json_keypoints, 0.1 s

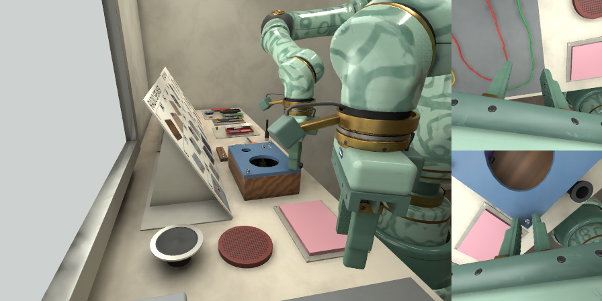R 376 64 884, -1 0 -100, -48 -88 1, 18. L 409 391 934, 1 0 -100, -27 -96 0, 44. Base. Camera 556 629 1145, -3 -93 -37, -100 4 -3
{"right": {"points": [377.2, 63.8, 1003.7, 385.1, 80.2, 883.6, 367.1, 47.0, 883.8]}, "left": {"points": [408.0, 391.6, 1054.4, 400.0, 360.6, 934.5, 417.5, 422.0, 934.4]}, "base": [0.0, 0.0, 0.000]}

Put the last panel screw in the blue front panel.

{"right": {"points": [382.4, 57.6, 1022.3, 389.2, 74.4, 902.1, 373.3, 40.2, 902.4]}, "left": {"points": [408.1, 391.7, 1054.3, 400.0, 360.7, 934.4, 417.5, 422.1, 934.3]}, "base": [-0.1, 0.0, 0.000]}
